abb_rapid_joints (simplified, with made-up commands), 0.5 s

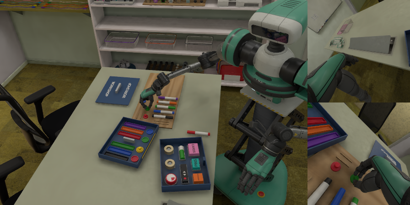R joints -7 47 14 103 21 -69 49, 439 -525 35, 0 0 -100, 71 -70 0, 9, tips 15 35 125, 24 59 126, 6 59 126, -10 40 66, -22 39 59. L joints 71 68 -56 109 61 -72 39, 552 294 246, 1 0 -100, -100 0 -1, 96, tips 15 12 123, 21 -106 124, 4 -106 125, -13 -107 122, -28 -104 102. Torso joints 247. Base. Camera 1216 642 1196, -45 -63 -63, -78 62 -6
T_ROB_R: MoveAbsJ [-7.1,47.1,14.0,102.9,21.4,-69.1,48.7], v10, fine, tool0;
T_ROB_R: g_MoveTo 9.3;
T_ROB_R: Set_thumb [14.9,34.8,124.8];
T_ROB_R: Set_index [24.2,59.0,125.5];
T_ROB_R: Set_middle [6.1,59.2,125.8];
T_ROB_R: Set_ring [-9.9,40.4,65.7];
T_ROB_R: Set_little [-21.6,39.1,59.2];
T_ROB_L: MoveAbsJ [71.5,67.7,-56.3,108.7,61.2,-72.2,38.7], v10, fine, tool0;
T_ROB_L: g_MoveTo 96.0;
T_ROB_L: Set_thumb [15.0,12.0,123.1];
T_ROB_L: Set_index [21.1,-105.7,124.2];
T_ROB_L: Set_middle [4.0,-106.2,125.3];
T_ROB_L: Set_ring [-12.5,-106.9,121.5];
T_ROB_L: Set_little [-28.1,-104.4,102.2];
Set_torso [247.4];
Set_base [0.0,0.0,0.0];

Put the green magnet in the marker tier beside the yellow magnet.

T_ROB_R: MoveAbsJ [-7.2,47.1,14.1,102.9,21.5,-69.1,48.6], v10, fine, tool0;
T_ROB_R: g_MoveTo 0.0;
T_ROB_R: Set_thumb [16.7,50.7,119.0];
T_ROB_R: Set_index [22.6,52.3,123.0];
T_ROB_R: Set_middle [6.2,51.3,121.9];
T_ROB_R: Set_ring [-9.9,40.4,62.7];
T_ROB_R: Set_little [-20.6,39.1,56.2];
Set_base [0.1,0.0,0.0];
